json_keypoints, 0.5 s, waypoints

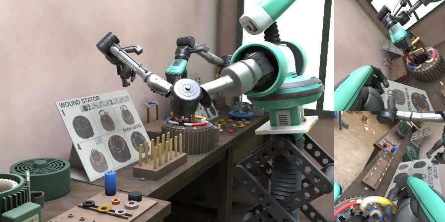R 415 78 1013, -2 -10 -99, 2 99 -10, 0, tips 18 35 106, 19 56 108, 7 44 63, -10 43 56, -22 42 51. L 513 313 1061, 6 -28 -96, -16 94 -29, 13, tips 18 -27 106, 17 -67 108, 6 -43 74, -10 -40 66, -22 -39 60. Base. Camera -332 1619 1250, 46 -87 -18, -88 -47 1
{"right": {"points": [417.9, 89.5, 1132.4, 414.9, 67.5, 1014.0, 415.3, 87.8, 1012.0], "thumb": [18.2, 34.8, 105.9], "index": [18.6, 55.9, 107.7], "middle": [6.8, 44.4, 63.0], "ring": [-10.0, 42.9, 55.8], "little": [-21.7, 41.6, 50.8]}, "left": {"points": [506.1, 346.6, 1175.9, 510.3, 328.1, 1056.3, 515.5, 297.4, 1065.7], "thumb": [17.7, -27.4, 106.1], "index": [17.3, -66.5, 108.1], "middle": [6.3, -43.4, 74.0], "ring": [-10.2, -39.9, 65.6], "little": [-21.6, -39.2, 59.6]}, "base": [0.0, 0.0, 0.000]}

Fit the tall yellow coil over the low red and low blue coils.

{"right": {"points": [418.0, 89.2, 1120.5, 415.4, 67.8, 1002.0, 416.0, 87.7, 1000.1], "thumb": [20.1, 51.6, 95.8], "index": [22.6, 39.9, 96.6], "middle": [6.8, 44.5, 63.0], "ring": [-10.1, 43.2, 55.6], "little": [-21.0, 40.8, 51.5]}, "left": {"points": [505.3, 346.9, 1175.8, 509.4, 328.6, 1056.1, 514.8, 297.5, 1065.6], "thumb": [17.7, -27.5, 106.0], "index": [17.4, -66.5, 107.4], "middle": [6.3, -43.9, 73.3], "ring": [-10.2, -39.9, 65.3], "little": [-21.0, -39.2, 59.1]}, "base": [-0.1, 0.3, 0.000]}
